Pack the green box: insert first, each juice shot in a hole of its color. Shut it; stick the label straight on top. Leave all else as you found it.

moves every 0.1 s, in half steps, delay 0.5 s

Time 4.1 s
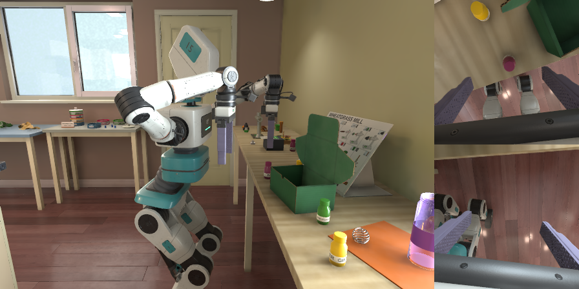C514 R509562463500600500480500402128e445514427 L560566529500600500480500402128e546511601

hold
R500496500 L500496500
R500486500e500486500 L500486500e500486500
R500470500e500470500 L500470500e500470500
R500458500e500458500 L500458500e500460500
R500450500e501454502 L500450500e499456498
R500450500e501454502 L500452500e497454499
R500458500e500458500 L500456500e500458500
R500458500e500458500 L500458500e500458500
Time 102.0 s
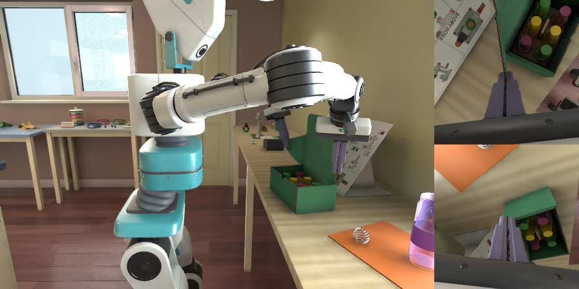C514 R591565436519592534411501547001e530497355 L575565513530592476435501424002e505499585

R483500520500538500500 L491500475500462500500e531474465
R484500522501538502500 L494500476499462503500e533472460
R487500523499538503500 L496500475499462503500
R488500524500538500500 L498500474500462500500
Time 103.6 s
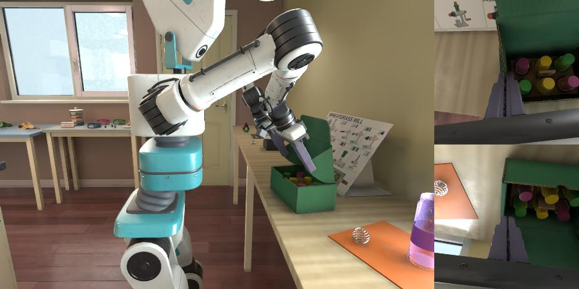C514 R578569450556582509486499599001e536482376 L569569496556582512523499403002e526487557

hold
L500500500500500500514
hold
hold
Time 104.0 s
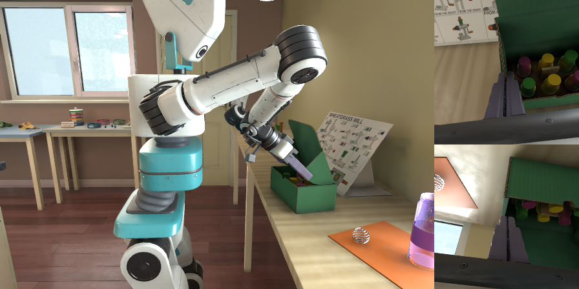C514 R576574448572568514480500598001e539488376 L566574496572568514518500402002e531491551

hold
L496494497
L473468492497500504500
L451440488497502506484e479454507
L457424487493504517500
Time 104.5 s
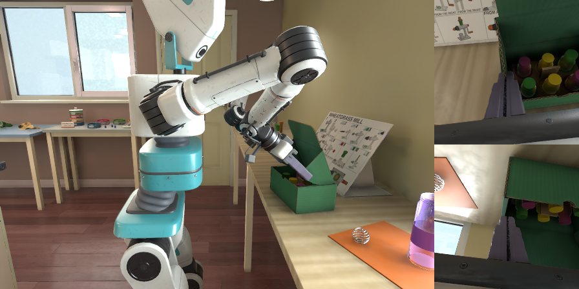C514 R576574448572568514480500598001e539488376 L566574496572568514518501402010e531491551

L476420485487504527500
R498502501500500500500 L484418483483506532500
L488418481481508533500
L499416476480508531500
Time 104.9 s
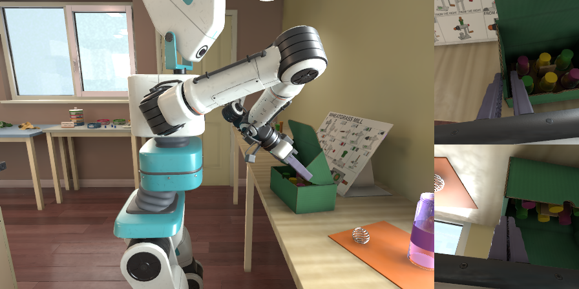C514 R576574448572568514480500598001e539488376 L562570495571569513518500402016e530489551

L513418473481506528500
L532422467484506526500
R500500500 L549426465485504524500e515492476
L565442465484504522500e523498467
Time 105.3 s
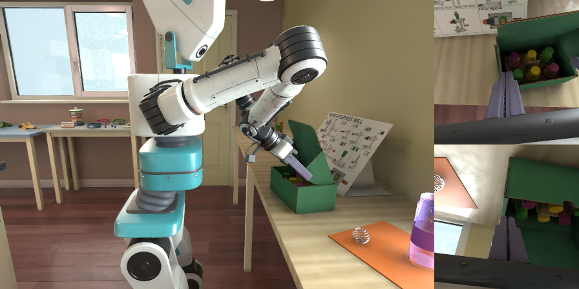C514 R576574448572568514480500598001e539488376 L556550491554584501514492401000e517479565

L578462472485504519500e533510464
L580490480486502516500e536518465
L569512486489500513500
L527536490494500506500
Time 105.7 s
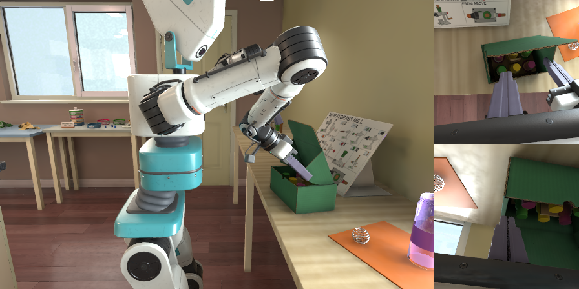C514 R576574448572568514480500598001e539488377 L562532484535593487513482402000e516478564

L482550491
L460544494499500498500
L460534494
L465534494
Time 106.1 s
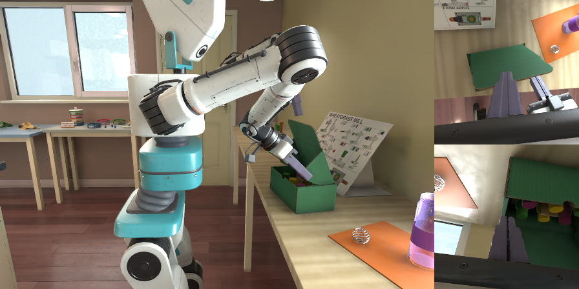C514 R576574448572568514480500598001e539488376 L576528480523595478513474404000e522480558

L468540494
L473546496
L480548497
L490550498503500496500e500506504
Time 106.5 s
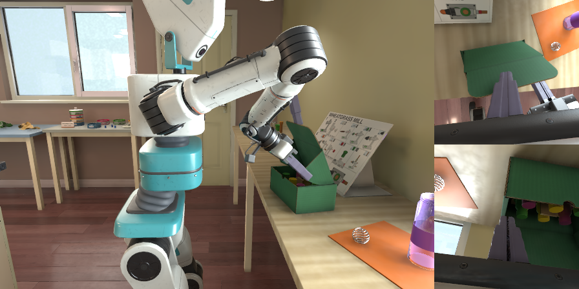C514 R576574448572568514480500598001e539488376 L572538478522594476513473405000e523485560

L497552499503500489500
L505550502504500482500
L514548504504500478500
L523544506505500475500
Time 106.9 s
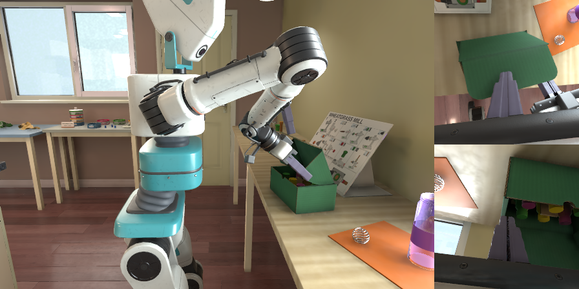C514 R576574448572567514480500598001e539488377 L567546477522594476513472405000e523488562

L529538507506500477500
L521524505504500486500
L506512503
L496500500500500504500
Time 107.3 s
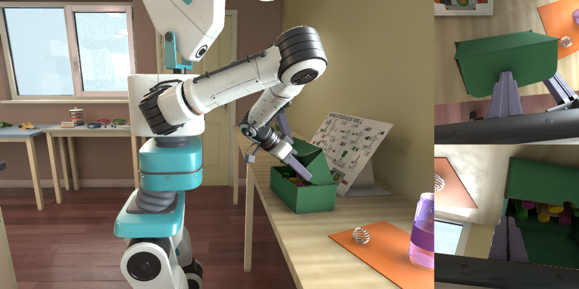C514 R576574448572568514480500598001e539488377 L568555477533592478510473404000e523489563

L490494498498500510500
L495494498
L500498500
hold
